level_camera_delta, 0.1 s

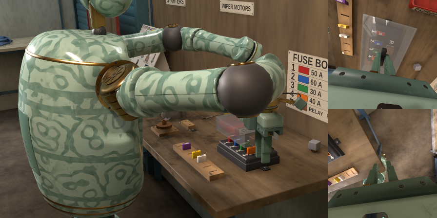R 220 449 935, -1 100 1, 18 1 -98, 24. L 234 456 1231, 0 100 1, 92 0 39, 11. Base. Camera 1444, -2 32 95, 100 5 0

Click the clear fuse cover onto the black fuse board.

R500500500 L501520499500500499489 B500500500
